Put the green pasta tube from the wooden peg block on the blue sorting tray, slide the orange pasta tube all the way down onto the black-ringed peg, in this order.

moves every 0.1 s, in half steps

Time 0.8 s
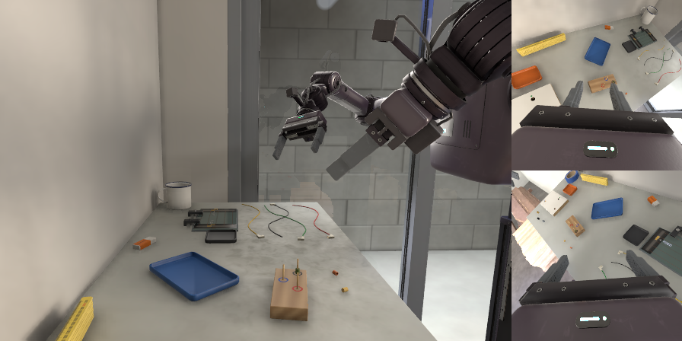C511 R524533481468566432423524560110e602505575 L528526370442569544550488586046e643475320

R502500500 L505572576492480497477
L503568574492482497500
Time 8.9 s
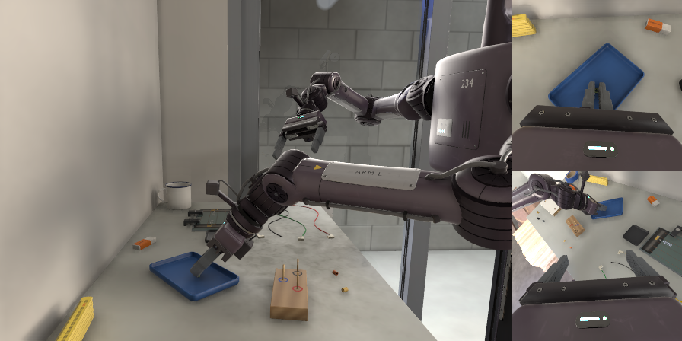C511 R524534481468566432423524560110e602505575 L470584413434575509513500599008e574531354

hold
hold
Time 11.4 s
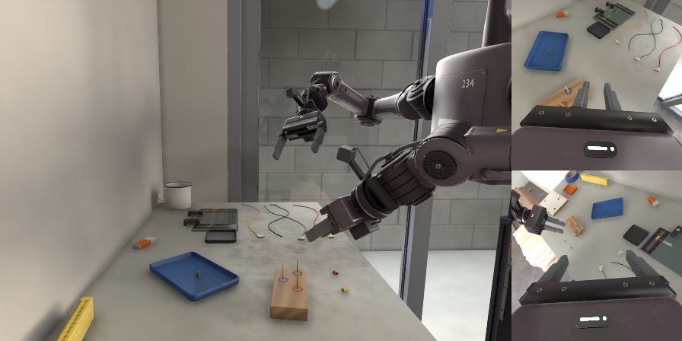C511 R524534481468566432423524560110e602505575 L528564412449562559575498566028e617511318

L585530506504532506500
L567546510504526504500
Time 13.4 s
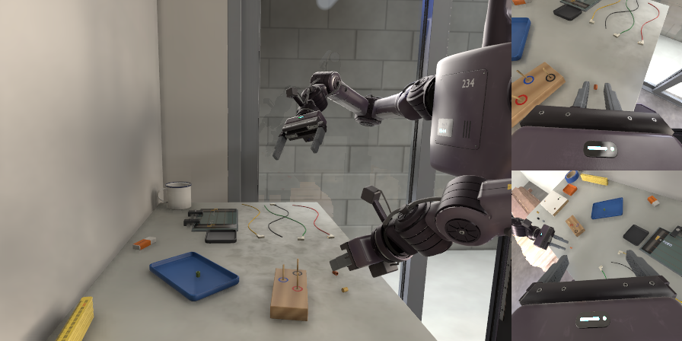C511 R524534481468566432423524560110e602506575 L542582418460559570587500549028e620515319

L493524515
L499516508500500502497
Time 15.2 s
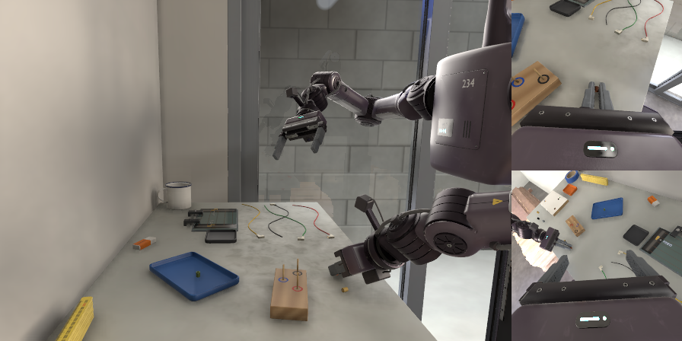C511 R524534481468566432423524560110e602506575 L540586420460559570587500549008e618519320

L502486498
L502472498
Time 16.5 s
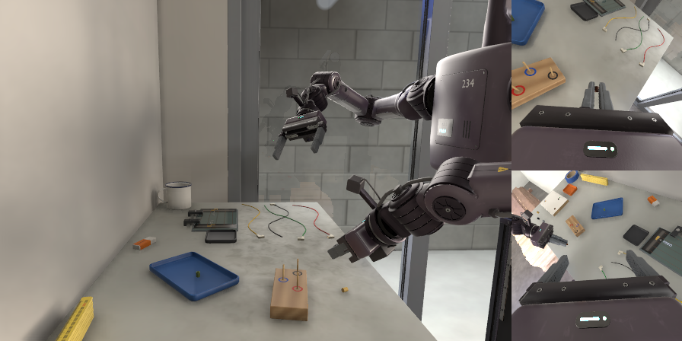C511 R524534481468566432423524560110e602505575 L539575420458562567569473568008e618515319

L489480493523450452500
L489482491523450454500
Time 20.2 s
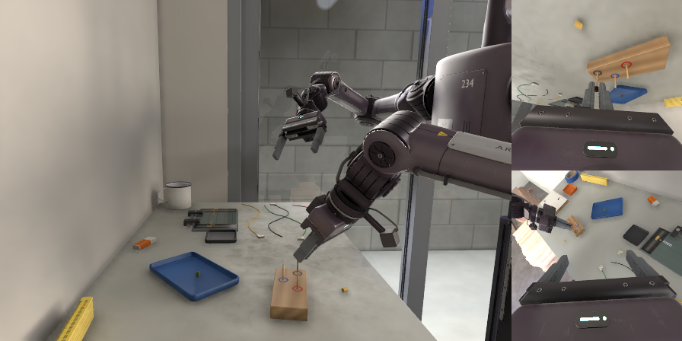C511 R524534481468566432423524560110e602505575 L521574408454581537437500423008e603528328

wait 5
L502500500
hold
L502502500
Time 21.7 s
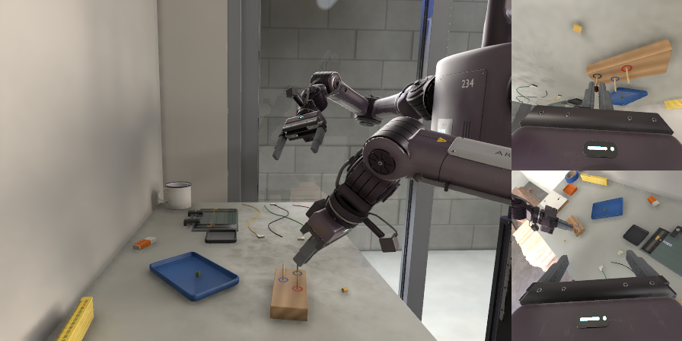C511 R524534481468566432423524560110e602505575 L521575408454581537437500423008e603529328

L502508500498500496500
L504516500495500492500
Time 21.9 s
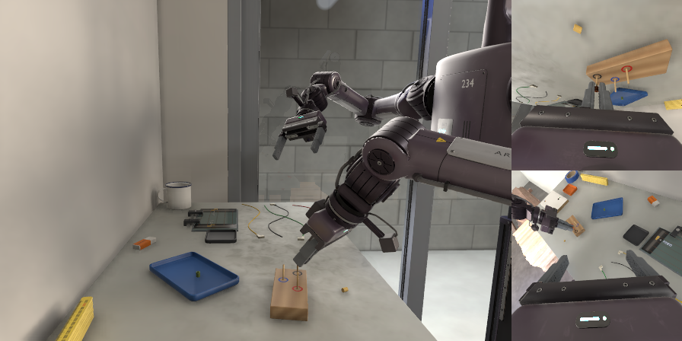C511 R524534481468566432423524560110e602505575 L521576408455582537437500423008e603529329

L502520500491500489500
L502518500487500485500
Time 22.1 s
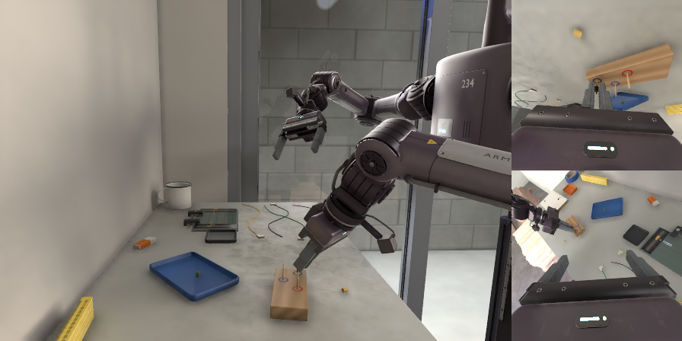C511 R524534481468566432423524560110e602505575 L521579408459584534437501423008e600530331

L502512500487500487500e455498523
L502508500491500489500e465492516
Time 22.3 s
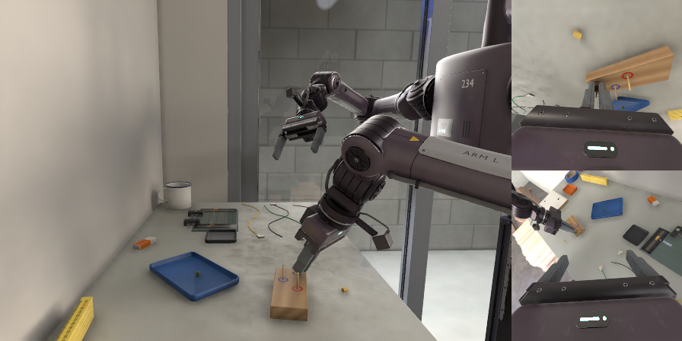C511 R524534481468566432423524560110e602505575 L521580408463587531437500423008e595530333

L502502500496500494500e479494509
L504500500
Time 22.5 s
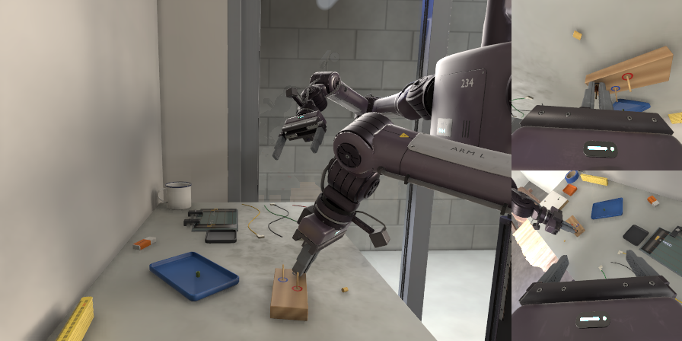C511 R524534481468566432423524560110e602505575 L521581408466589529437501423008e593529334

hold
hold
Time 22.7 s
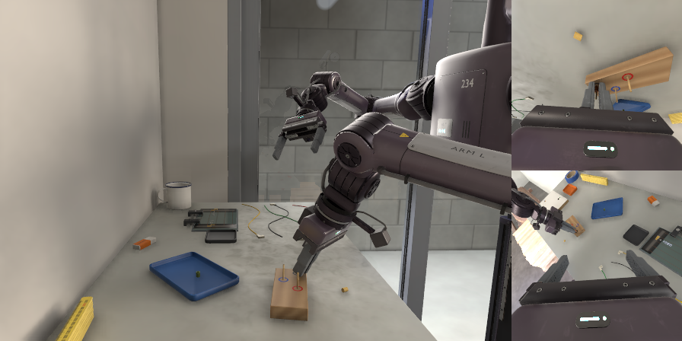C511 R524534481468566432423524560110e602505575 L521581408466590528436500423008e593529334

L502498498500500500514
hold
hold
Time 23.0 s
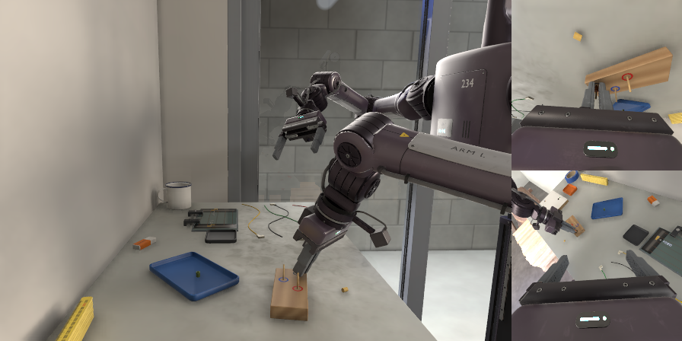C511 R524534481468566432423524560110e602505575 L521581408466590528436500423008e593529334

hold
hold
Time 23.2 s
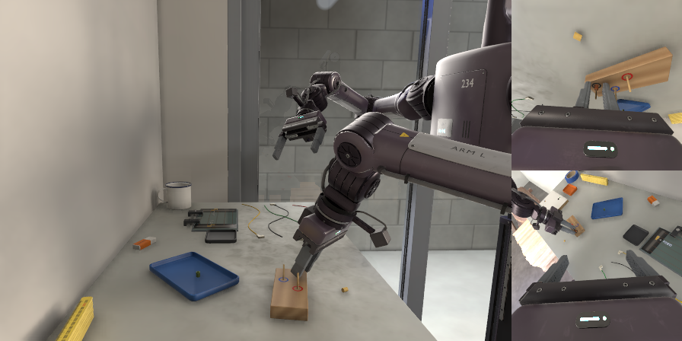C511 R524534481468566432423524560110e602505575 L521581408466590528436500423022e593529334

hold
L502496500
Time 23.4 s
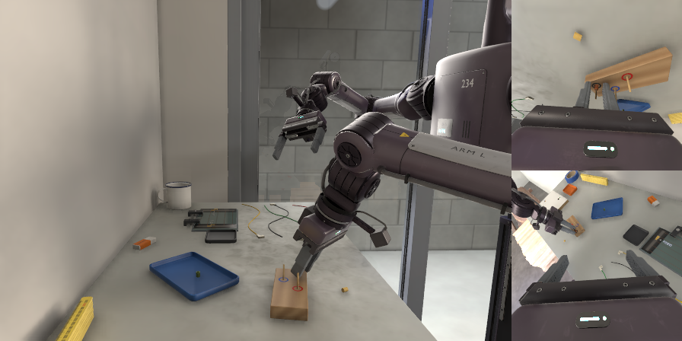C511 R524534481468566432423524560110e602505575 L521581408466590528436500423022e593529334

L502482500e492486499
L504464498e487468491
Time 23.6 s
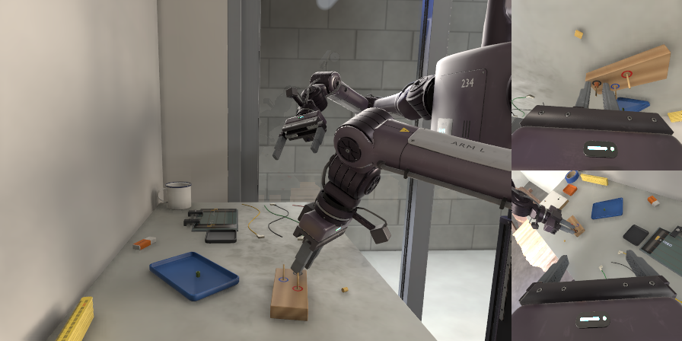C511 R524534481468566432423524560110e602505575 L521578408466590528436500423022e593528334

L511446491502500504500e498452476
L521432485505500508540e516444465
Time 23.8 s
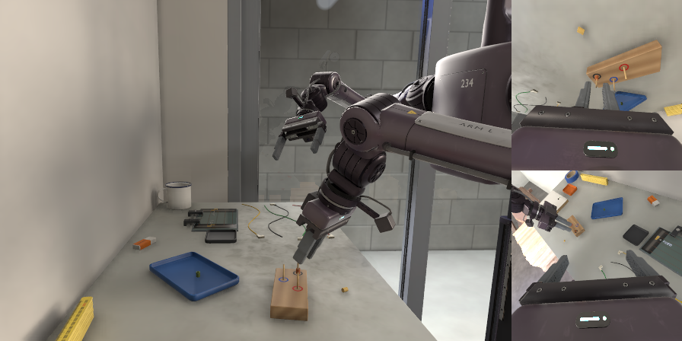C511 R524534481468566432423524560110e602505575 L522572407464589529437500423022e592523331

L530426476509500511540e543448457
L536428472513502513540e569452451
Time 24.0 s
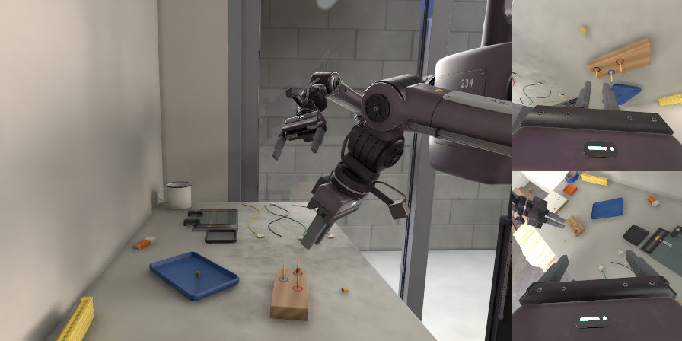C511 R524534481468566432423524560110e602505575 L526564404460586532437500423022e597517326

L536442472513502513540
L529458478509500511540
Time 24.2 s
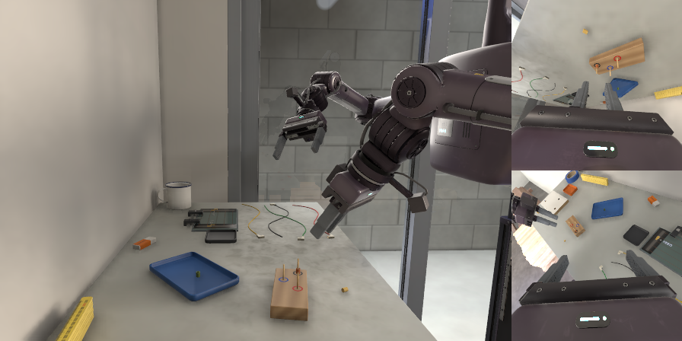C511 R524534481468566432423524560110e602505575 L530558401456582536436500423037e606511321

L515478489504500506540
L504492498502500502540
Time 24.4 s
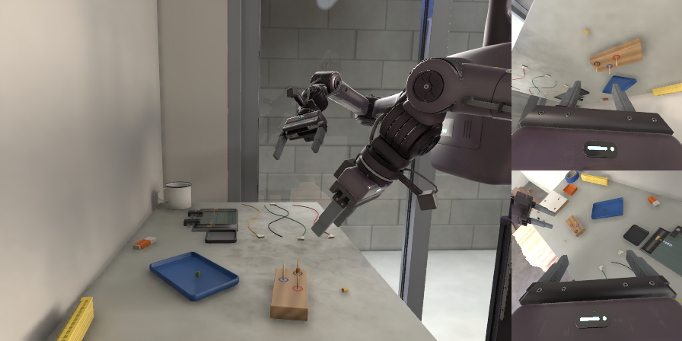C511 R524534481468566432423524560110e602505575 L531556400455581537436500423063e610509319

L500498500502500500540
L502500500500500500540
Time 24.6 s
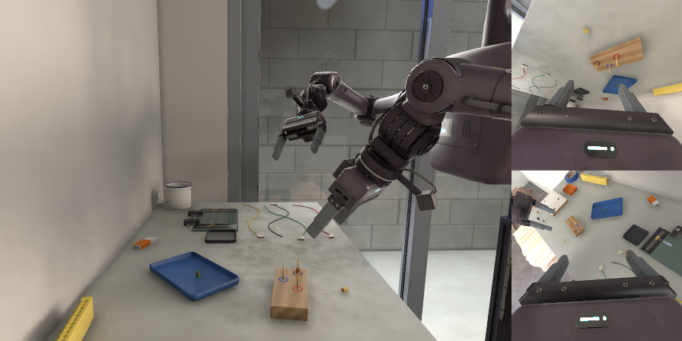C511 R524534481468566432423524560110e602505575 L531556400455581538436500423085e610509319

hold
hold
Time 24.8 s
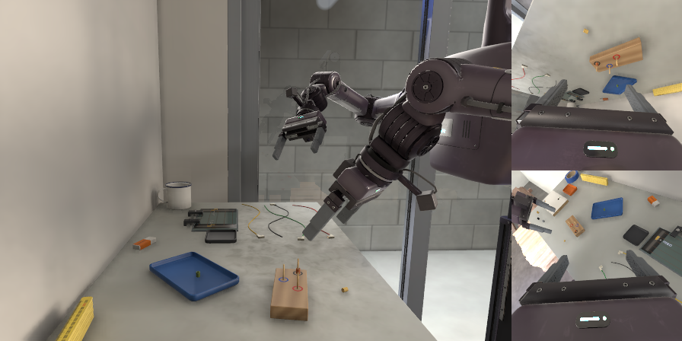C511 R524534481468566432423524560110e602505575 L531556400455581537436500423110e610509319

hold
hold
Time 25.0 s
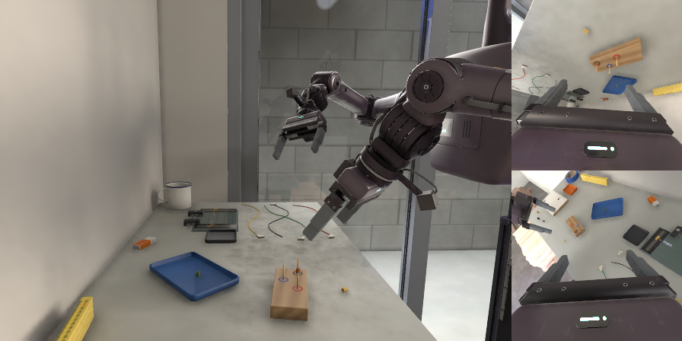C511 R524534481468566432423524560110e602505575 L531556400455581537436500423110e610509319

hold
hold
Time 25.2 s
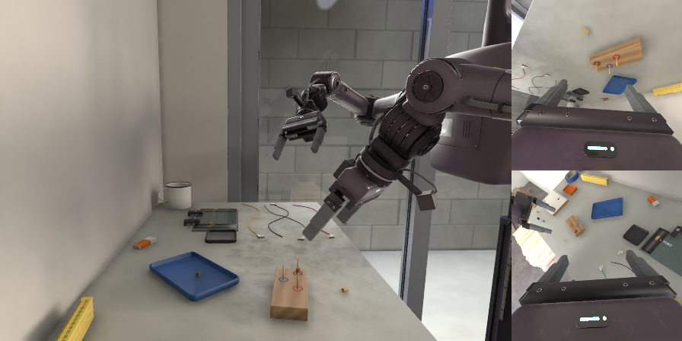C511 R524534481468566432423524560110e602505575 L531556400455581537436500423110e610509319

hold
L502498500
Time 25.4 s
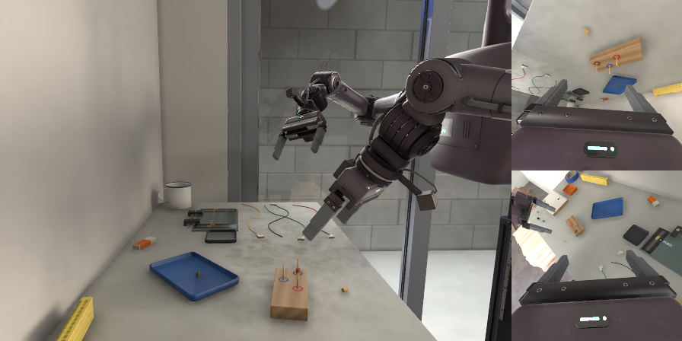C511 R524534481468566432423524560110e602505575 L531556400455581537436500423110e610509319

hold
hold
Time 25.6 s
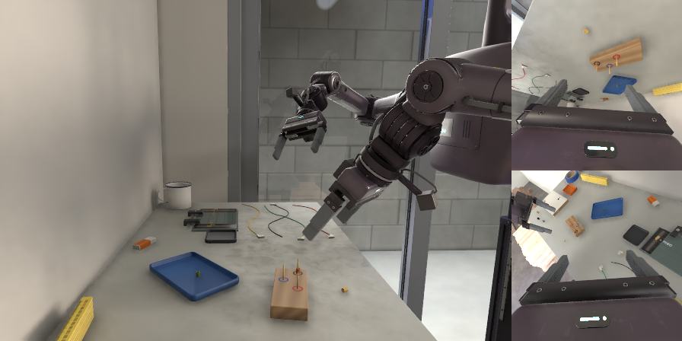C511 R524534481468566432423524560110e602505575 L531556400455581537436500423110e610509319

done
